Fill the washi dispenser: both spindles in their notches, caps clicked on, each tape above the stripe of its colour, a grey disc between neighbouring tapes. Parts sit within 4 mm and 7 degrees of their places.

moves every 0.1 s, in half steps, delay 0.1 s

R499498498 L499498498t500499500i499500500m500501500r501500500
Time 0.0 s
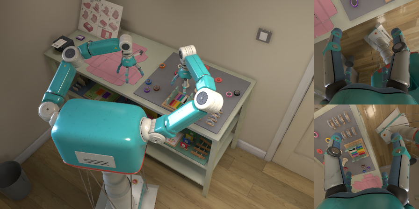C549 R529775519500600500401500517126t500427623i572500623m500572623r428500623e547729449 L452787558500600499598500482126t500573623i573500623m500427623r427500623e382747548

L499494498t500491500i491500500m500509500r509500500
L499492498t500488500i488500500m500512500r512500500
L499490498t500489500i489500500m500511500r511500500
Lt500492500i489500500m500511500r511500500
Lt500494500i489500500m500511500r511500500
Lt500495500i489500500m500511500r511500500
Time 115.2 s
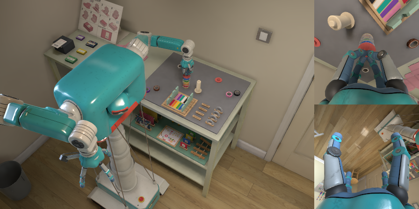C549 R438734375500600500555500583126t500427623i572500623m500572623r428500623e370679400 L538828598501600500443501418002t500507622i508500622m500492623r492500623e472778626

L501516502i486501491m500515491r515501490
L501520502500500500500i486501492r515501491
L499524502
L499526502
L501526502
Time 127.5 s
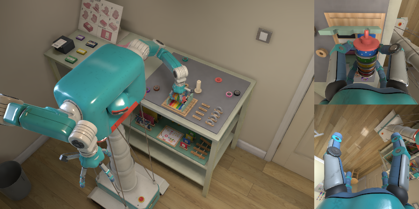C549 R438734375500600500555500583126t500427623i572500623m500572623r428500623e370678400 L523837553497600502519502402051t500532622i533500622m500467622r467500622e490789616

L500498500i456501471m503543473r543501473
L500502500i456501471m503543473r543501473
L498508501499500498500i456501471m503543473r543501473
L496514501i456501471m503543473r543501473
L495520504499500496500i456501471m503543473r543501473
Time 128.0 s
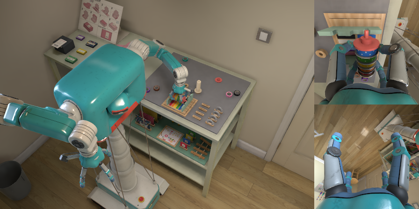C549 R438734375500600500555500583126t500427623i572500623m500572623r428500623e370678400 L523838553497600501519502402051t500532622i532500622m500467622r467500622e490789616

L497520503497500497500i456501471m503543473r543501473
L497518503497500497500i456501471m503543474r543502474
L496514501499500498500i456501471m503543474r543502474
L496512501502500501500i456501471m503543474r543502474
L498512501504500507500i456501471m503543474r543502474
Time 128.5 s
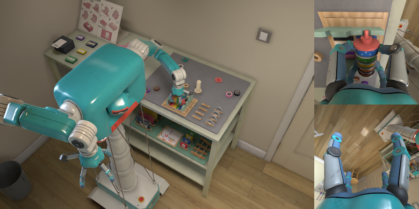C549 R438734375500600500555500583126t500427623i572500623m500572623r428500623e370678400 L522844554500600500519500402051t500532622i532500622m500467622r467500622e486790616

L500512500505500509500i456501471m503543474r543502474
L502512499504500507500i456501471m503543474r543502474
L502512499504500505500i456502471m503543474r543502474
L500508500503500503500i456502471m503543474r543502474
L500504500i456502471m503543474r543502474
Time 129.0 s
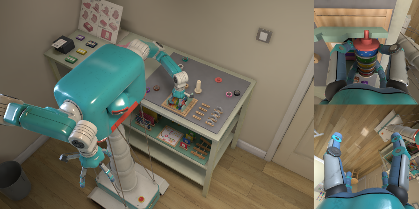C549 R438734375500600500555500583126t500427623i572500623m500572623r428500623e370678400 L522848554493600504519505402051t500532622i532500622m500467622r467500622e489791614

L500500500501500502500i456502471m503543474r543502474
Li456502471m503543474r543502474
Li456502471m503543474r543502474
Li456502471m503543474r543502474
Li456502471m503543474r543502474
Lt500469483i456502471m503543474r543502474
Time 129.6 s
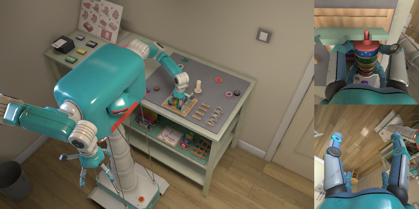C549 R438734375500600500555500583126t500427623i572500623m500572623r428500623e370678400 L522849554492600505519506402051t500532622i532500622m500467622r467500622e489792613

Lt500481493i472501488m502527489r527501489
L500498500t500498500i497500500m500503500r503500500
Lt500501500i501500500m500499500r499500500
Lt500502500i502500500m500498500r498500500
Lt500503500i502500500m500498500r498500500
Lt500506500i507500500m500494500r494500500
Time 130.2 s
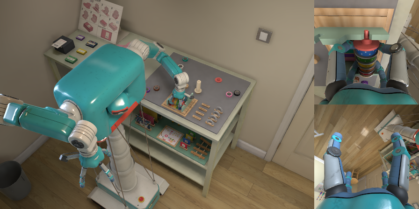C549 R438734375500600500555500583126t500427623i572500623m500572623r428500623e370678400 L522848554492600505519506402057t500535622i535500623m500464623r464500623e489792614

Lt500510500i510500500m500491500r491500500
Lt500510501i511500500m500490500r491500500
Lt500505501i511500500m500491500r496500500
Lt500501500i511500499m500493500
Lt500499500m500499500
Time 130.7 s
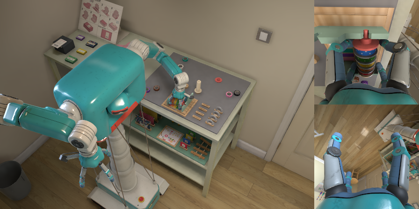C549 R438734375500600500555500583126t500427623i572500623m500572623r428500623e370678400 L522849554492600505519506402077t500545623i542500623m500455623r455500623e489792614

Li508500499m500502500
Lm500503500
hold
hold
L506492498m500501500
L508484498
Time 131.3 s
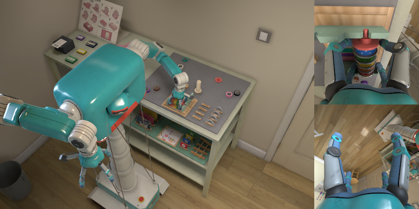C549 R438734375500600500555500583126t500427623i572500623m500572623r428500623e370678400 L521849554492600504520506402076t500545623i545500623m500455623r455500623e489792614

L510468497
L514452498500504500500i505500500e529478506
L534446501500506500500e546462510
L555448503496510501500t500496500i499500500m500504500r504500500e551460504
L581460508495514504500t500489500i489500500m500512500r511500500e551470496
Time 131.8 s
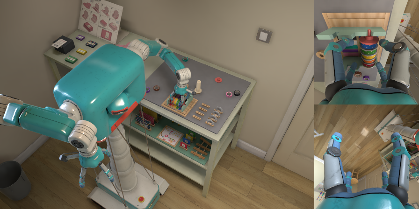C549 R438734375500600500555500583126t500427623i572500623m500572623r428500623e370679400 L526839555492600505517506402076t500544623i543500623m500455623r455500623e495787615

L601474511493516504500t500491499i489500499m500514499r514500499
L606486516493518504500t500478494i468500490m500531490r531500490
L605492520493520504500t500498500i498500500m500502500r502500500
L604498523492522502500t500494499i493500499m500507499r507500499
L603504525492524500500t500507503i511500504m500488504r489500504
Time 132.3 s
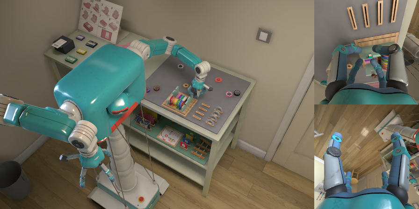C549 R438734375500600500555500583126t500427623i572500623m500572623r428500623e370679400 L550835558488599500503500400035t500526620i523500619m500478619r478500619e508781612

L602514530493526498500r493500502
L600522532494526493500m500493502e538502465
L597526535497526490500i503500501e535506461
L593530536499526488500
L595532536501526483500
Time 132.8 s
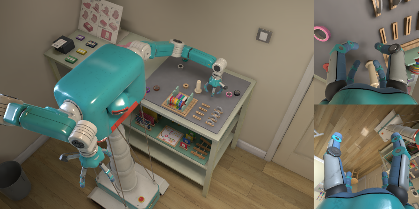C549 R438734375500600500555500583126t500427623i572500623m500572623r428500623e370678400 L580840567492600497477495403052t500533623i533500623m500467623r467500623e520779603

L595530536505524480500
L592526532507522479500
L587520528507520479500
L566510519506516484500
L543504511506510490500
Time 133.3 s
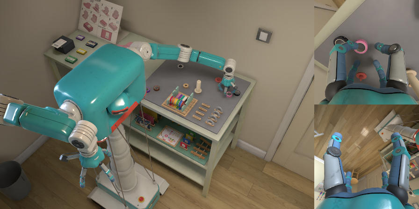C549 R438734375500600500555500583126t500427623i572500623m500572623r428500623e370678400 L605848575508600501457504410053t500533623i534500623m500467623r467500623e530779590

L519500507503504495500
L505500503
hold
hold
hold
hold
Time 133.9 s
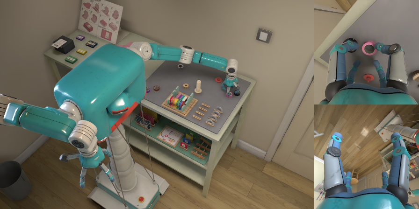C549 R438734375500600500555500583126t500427623i572500623m500572623r428500623e370678400 L609849576511599502455507411053t500533623i534500623m500467623r467500623e533778586

hold
L498506501
L496516499t500499500i499500500m500501500
L495526497t500494498i492500498m500508498r507500498
L496530499500498500500t500496500i497500500m500503500r503500500
L498524499t500495500i495500500m500505500r504500500
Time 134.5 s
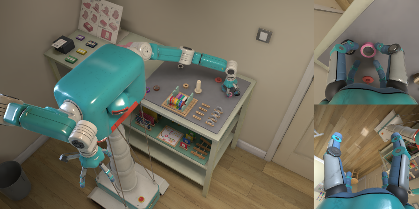C549 R438734375500600500555500583126t500427623i572500623m500572623r428500623e370678400 L608852576511599502455507411049t500531623i532500623m500469623r468500623e533779585

L498516499t500497501i497500501m500503501r503500501
L500506500t500496500i496500500m500504500
Lt500499500i498500500m500501500
Lt500488495i483500493m500518493r517500493
L498498501t500478489i470500483m500531483r530500484
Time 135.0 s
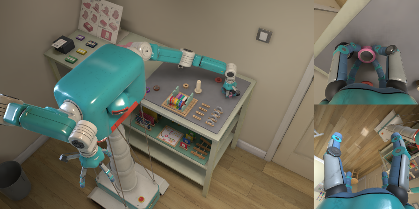C549 R438734375500600500555500583126t500427623i572500623m500572623r428500623e370678400 L608856576511599502456507411039t500526623i527500623m500473623r473500623e534781582

Lt500476487i467500480m500534479r533500480
Lt500479489i472500484m500530483r528500484
L500486500t500480490i473500486m500528485r527500485
L497476503t500481491i474500486r527500486
L486460510498502501500m500527485r526500486
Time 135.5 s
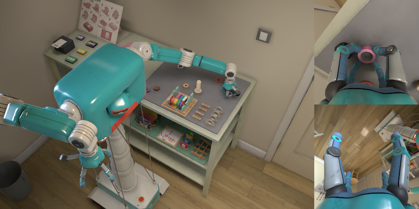C549 R438734375500600500555500583126t500427623i572500623m500572623r428500623e370678400 L608856575511599502456507411034t500524622i524500622m500476622r476500622e534781583

L474448518494502502500i474500487e472492558
L456440527490502503500m500527486
L436440532489504505500
L426440531491506505500
L420440526492506502500
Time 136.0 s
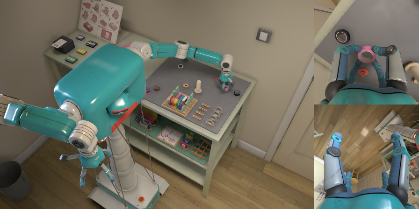C549 R438734375500600500555500583126t500427623i572500623m500572623r428500623e370678400 L599843581509600496454501411035t500524622i524500622m500476622r476500622e525777600

L417444523496506501500e434460577
L414450520500506500500e435462566
L410458521504508499500
L408466521506508498500
L406478522508508498500t500482491i475500487m500526486r525500487
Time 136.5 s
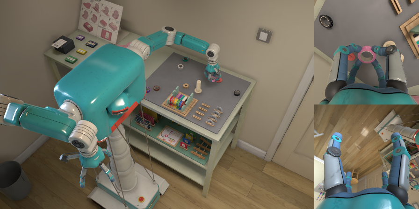C549 R438734375500600500555500583126t500427623i572500623m500572623r428500623e370678400 L576829587509599494448499414035t500524622i524500622m500476622r476500622e507765620

L412488520510508497500
L434494516508506498500
L458498512506504498500
L479500508
hold
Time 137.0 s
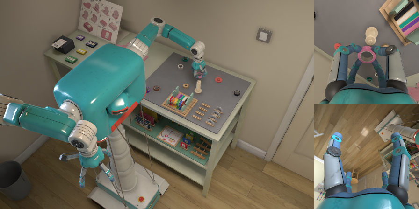C549 R438734375500600500555500583126t500427623i572500623m500572623r428500623e370678400 L557825592511599500443507418035t500524622i524500622m500476622r476500622e491758629

hold
L500498500
hold
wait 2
L502500491501500502500e505510496
L503504481e513510494
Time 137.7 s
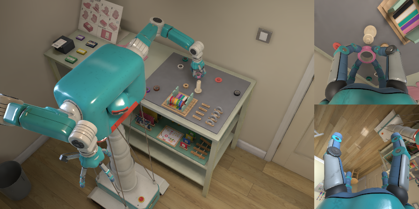C549 R438734375500600500555500583126t500427623i572500623m500572623r428500623e370678400 L556826592511599501443507418035t500524622i524500622m500476622r476500622e490758629

L505508472501500502500e524510489
L505512467501500502500
L504516476
L501518489
L499518496
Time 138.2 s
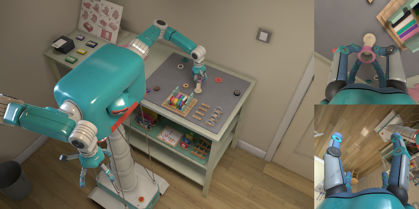C549 R438734375500600500555500583126t500427623i572500623m500572623r428500623e370678400 L557829585510600501443506418035t500524622i524500622m500476622r476500622e495761627

L498520501
L500530500
L500540500
L500550500
L500554500
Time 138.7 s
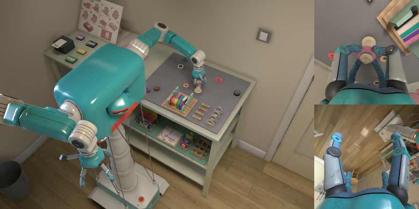C549 R438734375500600500555500583126t500427623i572500623m500572623r428500623e370678400 L557838585510600501443506418035t500524622i524500622m500476622r476500622e496765626

L501552502
L498546501t500486494i481500492m500521491r520500491
L500532500t500495499i493500498m500508498r507500498
L498518501t500501500i501500500m500499500r499500500
L500506500500500500500t500502500i502500500m500498500r498500500
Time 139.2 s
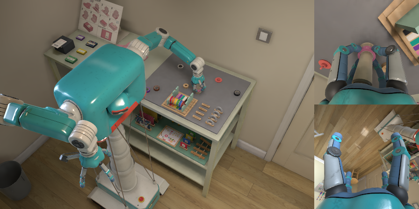C549 R438734375500600500555500583126t500427623i572500623m500572623r428500623e370678400 L557851585510600501443506418036t500525623i525500622m500475623r475500622e496772623

Lt500503500i503500500m500497500r497500500
hold
hold
L498480501t500502500i502500500m500498500r498500500
L498458501t500502500i503500500m500497500r498500500e498480509
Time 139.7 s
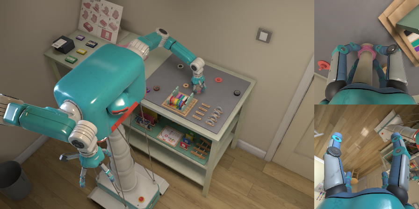C549 R438734375500600500555500583126t500427623i572500623m500572623r428500623e370678400 L557851585509600501443506418043t500528623i528500622m500472623r472500623e496773623

L501428502t500502500e500462515
L500406500t500502500r498500500e500450516
L504404491499506498500
L509418479497514497500t500497500i497500500m500504500r503500500
L521448465496524495500
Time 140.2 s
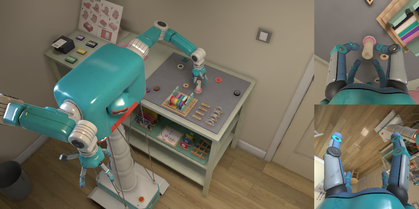C549 R438734375500600500555500583126t500427623i572500623m500572623r428500623e370678400 L558830584511599500441506420048t500531623i530500623m500469623r469500623e496762626

L531476454495530491500t500496500i496500500m500504500
L537498448495534489500t500496500i496500500m500504500r504500500
L541512447494536487500t500497499i496500499m500505499r505500499
L543524446494536485500t500486495i481500492m500520491r520500492
L543534444496536485500t500497499i495500499m500506498r505500499
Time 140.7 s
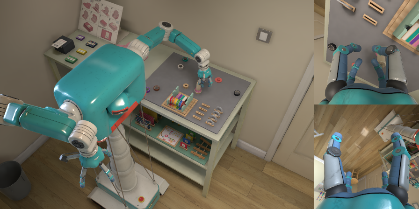C549 R438734375500600500555500583126t500427623i572500623m500572623r428500623e370678400 L568828570519598491420510440035t500524622i525500622m500476622r475500622e504761623

L541540439498534484500t500489496i484500494m500516493r515500494
L539542433498534484500t500507503i509500504m500490504r491500504e528556459
L535538426500534484500i509500504m500489505r491500504e527558455
L530532423499532482500
L520520436500524485500m500494502
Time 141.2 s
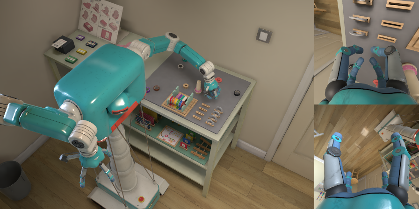C549 R438734375500600500555500583126t500427623i572500623m500572623r428500623e370678400 L579839552529594482408522468031t500523622i521500622m500479622r479500622e512774613

L510510456500516492500
L502502479499508496500
L498500494499502498500
hold
hold
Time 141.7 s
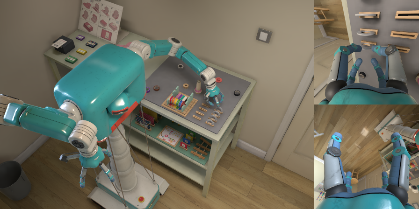C549 R438734375500600500555500583126t500427623i572500623m500572623r428500623e370678400 L581841544532592479406527478036t500525623i524500623m500475623r476500623e515780607

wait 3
L502500499
L502502499t500496500i496500500m500504500r504500500
L504506499t500497499i496500499m500504499r504500499
L505510496t500494498i491500497m500509497r510500497
L507512496t500496500i496500500m500504500r504500500
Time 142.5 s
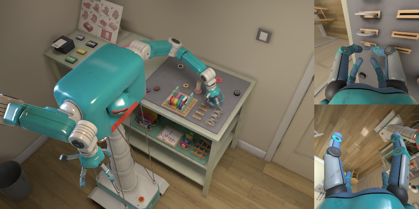C549 R438734375500600500555500583126t500427623i572500623m500572623r428500623e370678400 L582843543532592479406527478030t500522622i521500623m500478623r479500623e515780607

L505512496i497500501m500503501r503500501
L505512496t500498502i498500502m500501502r502500502
L505512496t500497501i496500501m500503501r504500501
L505512496t500495500i495500500m500505500r505500500
L503510497t500494500i494500500m500506500r506500500
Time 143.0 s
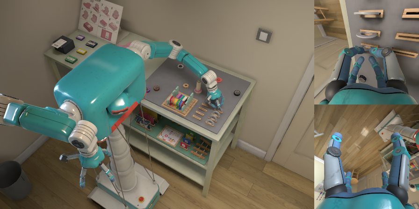C549 R438734375500600500555500583126t500427623i572500623m500572623r428500623e370678400 L583847542532592479406527478020t500517623i516500624m500483623r484500624e516783604

L501506498t500495500i494500500m500506500r506500500
L502504499t500495500i494500500m500506500r506500500
Lt500495499i494500499m500506499r507500499
L500498500t500495499i497500499m500506499r503500499
Lt500497498i494500497m500505497r506500497
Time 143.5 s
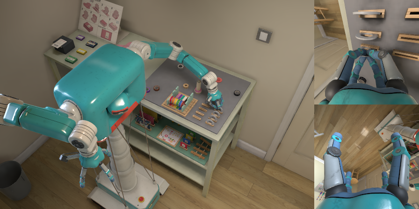C549 R438734375500600500555500583126t500427623i572500623m500572623r428500623e370678400 L584848542532592479406527478007t500510623i510500624m500490624r491500624e517784603

Lt500493496i488500493m500511494r512500493
Lt500490493i482500489m500516489r518500488
L500490500t500489494m500516490
L498480501t500490494
L498468501496498499500r516500490
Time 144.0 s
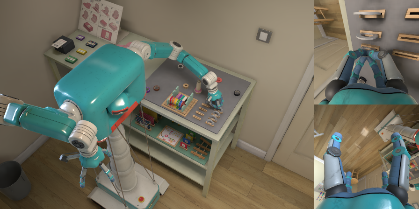C549 R438734375500600500555500583126t500427623i572500623m500572623r428500623e370678400 L584847542532592479406527478003t500508622i508500623m500492623r493500623e517784603

L497464503494496500500
L498462507487490499500
L496466514480484502500e475496523
L495472518473480501500
L494476522469478502500
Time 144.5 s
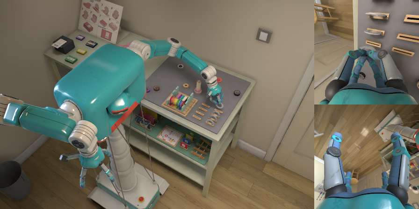C549 R438734375500600500555500583126t500427623i572500623m500572623r428500623e370678400 L583838544534589471409524466003t500508622i508500623m500492623r493500623e514780608

L492478525468478503500
L491478525470478504500
L489478528470476504500
L490480530470476504500
L490482532470476504500
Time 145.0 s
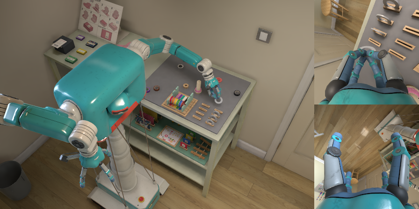C549 R438734375500600500555500583126t500427623i572500623m500572623r428500623e370678400 L581833550540580455419508443003t500508622i508500623m500492623r493500623e503780615

L488482532471476506500
L486482533471476506500
L486482533470476504500
L484484533470476504500e442522508
L483484536470474504500
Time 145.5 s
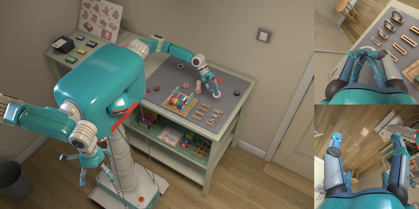C549 R438734375500600500555500583126t500427623i572500623m500572623r428500623e370678400 L578828559548567444434486426003t500508622i508500623m500492623r493500623e490782620

L481486536472474504500
L479486537471476502500
L477488536471476502500
L477488536471474502500
L475490536469474500500
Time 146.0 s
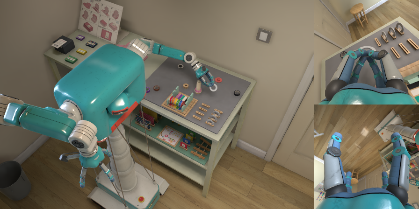C549 R438734375500600500555500583126t500427623i572500623m500572623r428500623e370679400 L573824568560553441453464420003t500508622i508500623m500492623r493500623e474787621

L473490537469476500500
L471490537470476498500
L468492536470478496500
L467494532470480496500
L469496529472480497500
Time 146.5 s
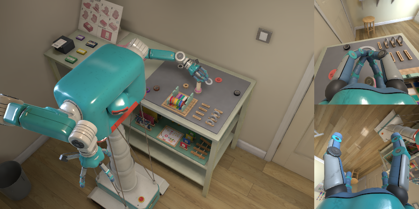C549 R438734375500600500555500583126t500427623i572500623m500572623r428500623e370679400 L567822577573537443469444424003t500508622i508500623m500492623r493500623e456794615

L477496523479486498500
L485498514487492497500
L493498506493496498500
hold
hold
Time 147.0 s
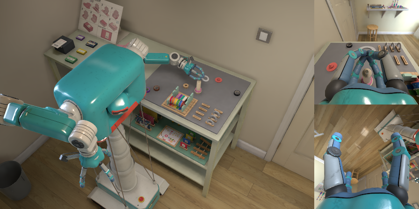C549 R438734375500600500555500583126t500427623i572500623m500572623r428500623e370679400 L561821583580525446476432431003t500508622i508500623m500492623r493500623e447799608

hold
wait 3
L493508504
L484518509501500502500
L475526515
L472532518
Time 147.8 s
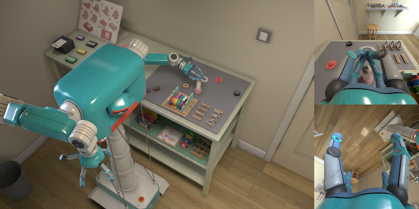C549 R438734375500600500555500583126t500427623i572500623m500572623r428500623e370679400 L560823583580526446476432431003t500508622i508500623m500492623r493500623e446800607

L476532517
L483526513
L488520508
L491516505
L495512504
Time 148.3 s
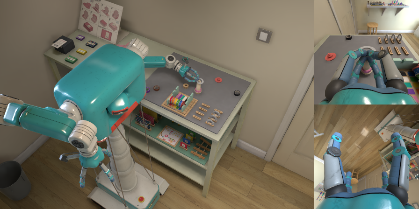C549 R438734375500600500555500583126t500427623i572500623m500572623r428500623e370679400 L554831587580526446476432431003t500508622i508500623m500492623r493500623e442802602

L497512503
L499510502
L498508501t500493496i487501492m500511494r512501493
L498506501t500498499i495500498m500504498r504500498
L498506501t500501500i501500500m500499500r499500500
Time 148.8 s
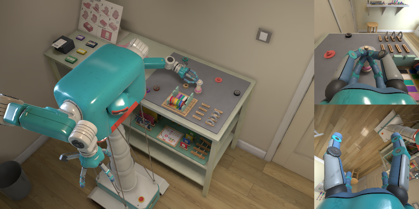C549 R438734375500600500555500583126t500427623i572500623m500572623r428500623e370679400 L553834588580526446476432431003t500508622i508500623m500492623r493500623e442803600

L497506503t500502500i502500500m500498500r498500500
L495510504t500503499i503500499m500498499r498500499
L495520504
L496532501t500501500
L498538501m500499500
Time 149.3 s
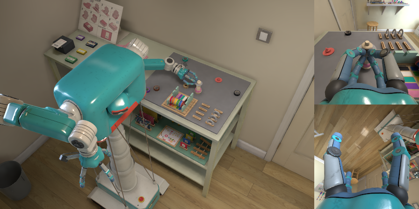C549 R438734375500600500555500583126t500427623i572500623m500572623r428500623e370679400 L552839589580526446476432431010t500512622i512500623m500489622r489500623e442804599

L498540501
L501536502
L500528500
L500516500
Li501500500r498500500
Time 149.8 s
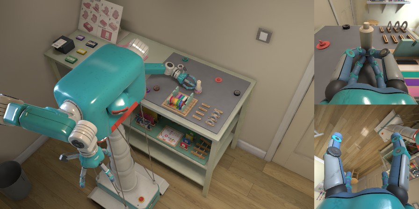C549 R438734375500600500555500583126t500427623i572500623m500572623r428500623e370679400 L552848589580526446476432431010t500512623i512500623m500489622r489500622e445808595

hold
hold
hold
hold
Lm500499501r500500501
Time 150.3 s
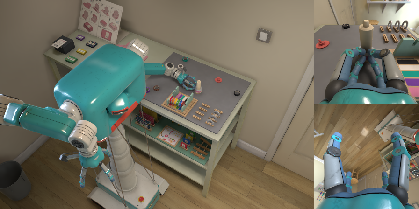C549 R438734375500600500555500583126t500427623i572500623m500572623r428500623e370679400 L552849589580526446476432431010t500512623i513500623m500489622r488500622e446808594

Lt500501501
L497498503
L490498507m500498500
L482490509502502501500
L474480511507504504500t500501500i501500501m500498500r498500500
L472466506515506508500t500510500i510500501m500490501r490500500
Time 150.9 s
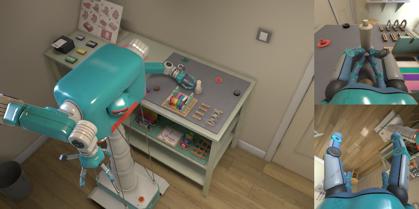C549 R438734375500600500555500583126t500427623i572500623m500572623r428500623e370679400 L550848590580527446476432431012t500513623i513500623m500487623r487500623e444807595

L474450497523510514500t500518500i518500501m500482501r482500500
L478448488528514517500t500518500i518500500m500482500r481500500
L483456482528514519500
L490468478528514519500r493500500
L493476475531514521500i503500500
